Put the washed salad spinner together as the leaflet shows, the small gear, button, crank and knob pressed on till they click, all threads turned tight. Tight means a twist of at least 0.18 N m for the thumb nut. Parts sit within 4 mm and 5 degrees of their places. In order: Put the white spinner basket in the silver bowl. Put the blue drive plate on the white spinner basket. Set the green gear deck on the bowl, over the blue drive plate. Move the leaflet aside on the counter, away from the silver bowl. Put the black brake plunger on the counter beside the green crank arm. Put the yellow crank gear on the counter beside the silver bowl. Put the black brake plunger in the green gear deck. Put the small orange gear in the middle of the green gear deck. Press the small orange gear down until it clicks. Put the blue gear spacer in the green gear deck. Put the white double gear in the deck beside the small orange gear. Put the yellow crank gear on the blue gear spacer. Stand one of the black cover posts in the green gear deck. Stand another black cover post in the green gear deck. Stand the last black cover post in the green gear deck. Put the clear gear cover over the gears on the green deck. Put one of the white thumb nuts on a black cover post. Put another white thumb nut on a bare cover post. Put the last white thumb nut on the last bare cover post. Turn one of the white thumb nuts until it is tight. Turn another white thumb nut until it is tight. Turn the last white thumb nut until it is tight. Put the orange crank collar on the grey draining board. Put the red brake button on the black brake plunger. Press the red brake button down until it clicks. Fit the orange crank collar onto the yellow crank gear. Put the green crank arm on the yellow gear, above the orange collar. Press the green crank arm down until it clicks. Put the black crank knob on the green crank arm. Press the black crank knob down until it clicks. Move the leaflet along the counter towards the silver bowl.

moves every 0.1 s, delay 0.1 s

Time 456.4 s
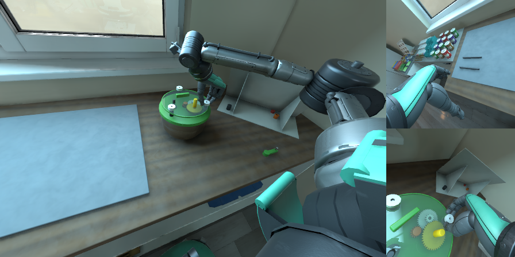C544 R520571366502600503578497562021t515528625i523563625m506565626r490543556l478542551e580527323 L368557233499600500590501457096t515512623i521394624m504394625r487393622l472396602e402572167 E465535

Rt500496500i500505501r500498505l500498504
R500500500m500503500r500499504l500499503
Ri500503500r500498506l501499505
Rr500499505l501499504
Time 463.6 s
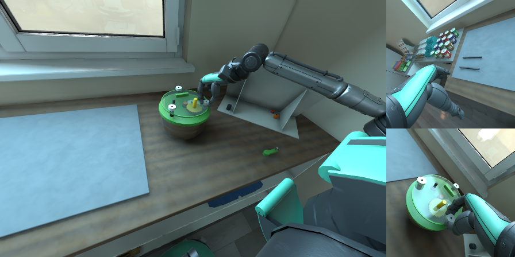C544 R519572365497600502434496575015t514532624i523559624m506566626r490540559l479540553e608532299 L368557233499600500590501457096t515512623i521394624m504394625r487393622l472396602e402571166 E465535

R500500501500553500500i499494498r500501498
R500500501500553499500t502518494m500487495l500501499
R500500502500553499500t501517494r500501499
R500500502500553500500e461497536
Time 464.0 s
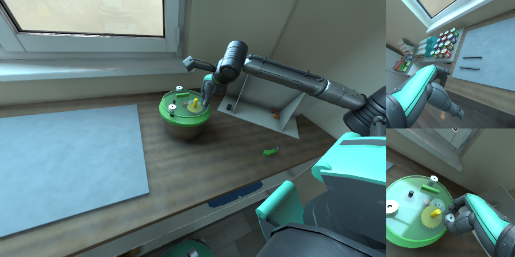C544 R519572366499600503502497600015t515533624i524559624m506566625r490542556l478541551e602531307 L368557233499600500590501457096t515512623i521394624m504394625r487393622l472396602e402571166 E465535

R501500501500553500500t501515495i499495499m500489496
R502500500500546499500t500506498i500498499m500495498
R501500500500537498500t500499500i500501500m499500500e469494519
R501500499500527499500t500499500m500501500e477486512
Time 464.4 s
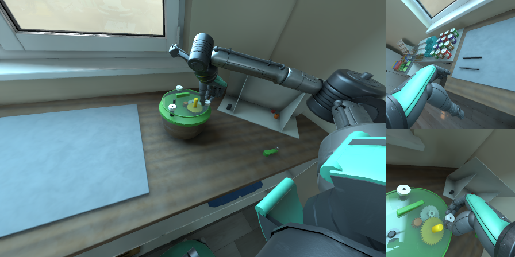C544 R519571366500600504566497575016t515532624i524559624m506566625r490542556l478542551e587530320 L368557233499600500590501457096t515512623i521394624m504394625r487393622l472396602e402571166 E465535

R502500499500514499500t500499500i500502500m500502500
Rt500498500i500503500m500502500
Rt500496500i500505500m500505500r500500501
Rt499493500i499508501m500503500r500498503l500500503
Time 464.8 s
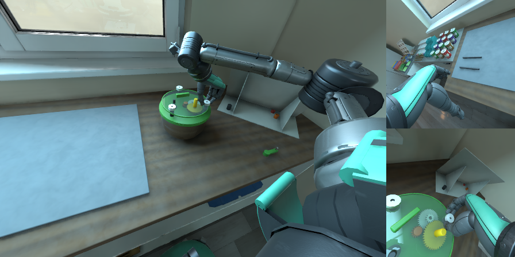C544 R520572366502600504578496562021t516529624i524562624m506568625r490542556l478542551e580527323 L368557233500600500590501457096t515512623i521394624m504394625r487393622l472396602e402571166 E465535

Rt499493500i499507501m500501500r500498506l500499504
R500500500500498501500t499494500i500504501r500499505l501498506
R499499500500486501500t499496500r500500503
R500497499500471500500t499497500r500500502l500499502
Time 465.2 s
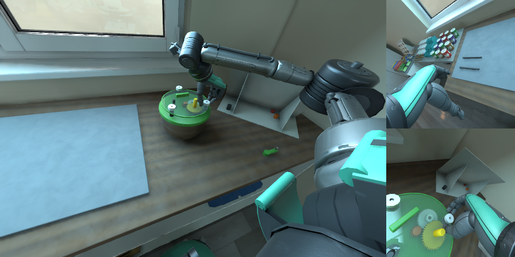C544 R520572366502600503577497564032t515523624i524570625m506570625r490540562l479540556e581527323 L368557233499600500590501457096t515512623i521394624m504394625r487393622l472396602e402571166 E465535

R501497499500457500500t499499500r500500502l500500502
R501498498499448500500t500502500
R500500498499444501500r500500502
R500500498500444501500r500500502l500500501
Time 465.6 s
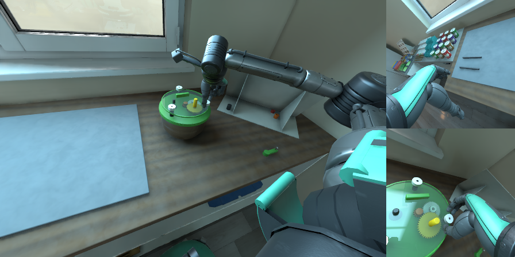C544 R519571366500600503524497597033t515522624i524570625m506570625r490540564l479540558e593529315 L368557233499600500590501457096t515512623i521394624m504394625r487393622l472396602e401571166 E465535

R500500499500444501500
R501500499500444501500l500499501
R501499500500445502500
R501499500500447502500
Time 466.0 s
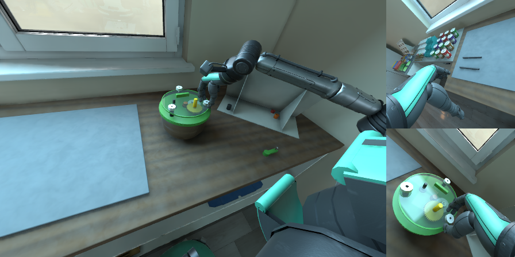C544 R519571365499600502447498585032t515523624i524570625m506570625r490540566l478539560e606532302 L368557233500600500590501457096t515512623i521394624m504394625r487393622l472396602e402571166 E465535

R501499500500452502500
R501499501500457502500
R500500501499471502500
R500502500499487501500
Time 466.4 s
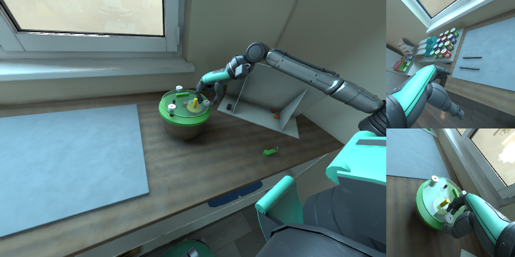C544 R520571365497600501406497535032t515523624i524570625m506570625r490540566l478539560e607532301 L368557233499600500590501457096t515512623i521394624m504394625r487393622l472396602e402571166 E465535

R500503499
R500503499
R500503500
hold
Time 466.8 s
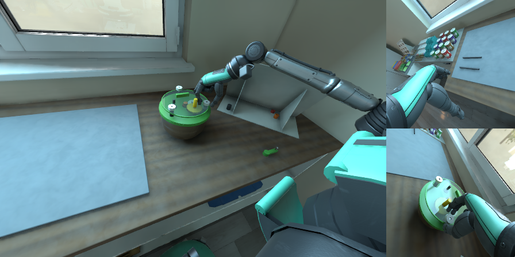C544 R520572365496600500405496530031t515523624i524569625m506570625r490540566l478539560e606532302 L368557233499600500590501457096t515512623i521394624m504394625r487393622l472396602e402571166 E465535

hold
R502500501
R503498503t500502500i500497500m500498500
Rt500507500i500495500m500495500
Rt500510500i500495500
Rt500504500i500495500m500495500
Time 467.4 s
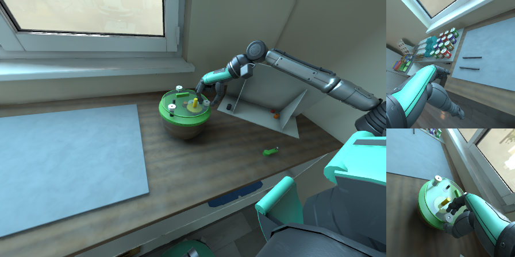C544 R520571366496600500405496530027t515525624i524567625m506568625r490540566l478539560e606532302 L368557233499600500590501457096t515512623i521394624m504394625r487393622l472396602e402571166 E465535

Rt500498500i500495500m500495500
Rt501500500i499499500m501500500
Rt501512497i499495498m500497498r500500499l501500499
Rt502524493i498492497m500493497r500500497l501500497
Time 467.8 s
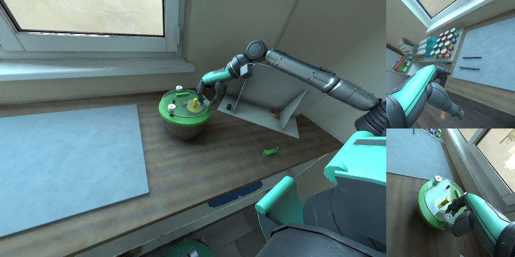C544 R520571366496600500405496530021t515527624i524563626m506563626r490540566l478539560e606532302 L368557233499600500590501457096t515512623i521394624m504394625r487393622l472396602e402571166 E465535

Rt503530489i498488496m499488495
R500499500t503527490i498487496m499488495r500500497
R500499500500501500500i498486495m499486494r500500497l501500497
R500499500500510500500t502526490
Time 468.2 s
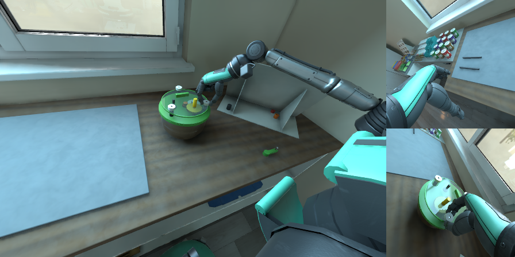C544 R520572366496600499405497530017t515532624i524563625m506564625r491540563l479539557e606532302 L368557233499600500590501457096t515512623i521394624m504394625r487393622l472396602e401571166 E465535

R500499500500521500500r500500497
R500499500501526500500r499500497l500500498
R500499500501527500500
R499499500500527500500
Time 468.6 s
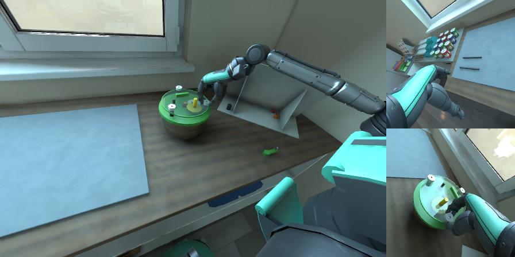C544 R520572366496600500414497552017t514531624i524562625m506563625r491540559l480539554e608532300 L368557233499600500590501457096t515512623i521394624m504394625r487393622l472396602e402571166 E465535

R499499500500527500500t504527489r500501498l500501498
R499499500500527500500
R500499500501525500500
R500499500500516500500
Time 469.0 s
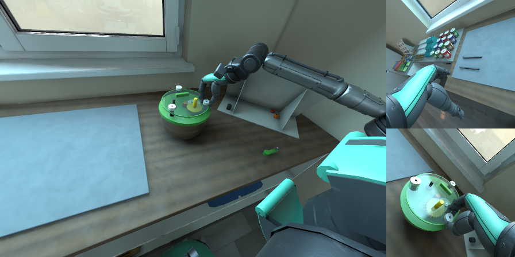C544 R520572366497600502440497580016t513531624i524562625m506564625r490540557l479540552e608532299 L368557233499600500590501457096t515512623i521394624m504394625r487393622l472396602e401571166 E465535

R500499500500507500500r500502499l500501499
hold
hold
hold
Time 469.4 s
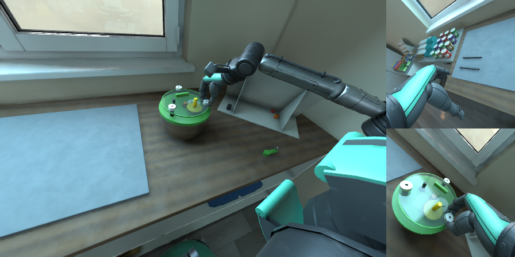C544 R520572366497600503452496588016t513531624i524562625m506564625r490542556l478541551e608531300 L368557233499600500590501457096t515512623i521394624m504394625r487393622l472396602e402571166 E465535

hold
R500498500
hold
hold
Rt506527490r499501500l500501500
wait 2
R500499500500510500500
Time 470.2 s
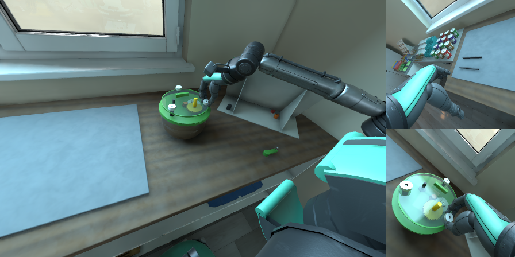C544 R520571366497600503452496588016t514531624i524562625m506563625r490543556l478542551e607531300 L368557233499600500590501457096t515512623i521394624m504394625r487393622l472396602e402571166 E465535

R500499500500521500500
R500499500500527500500
R500498500501526500500
R500498500501516500500
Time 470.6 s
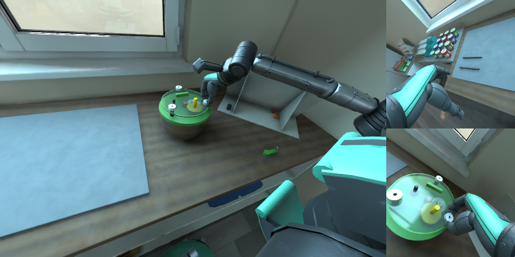C544 R520571366497600503479497598016t514531624i524562625m506563625r490543556l478542551e605531303 L368557233499600500590501457096t515512623i521394624m504394625r487393622l472396602e402571166 E465535

hold
hold
R501499500500511499500
R501499500500522499500
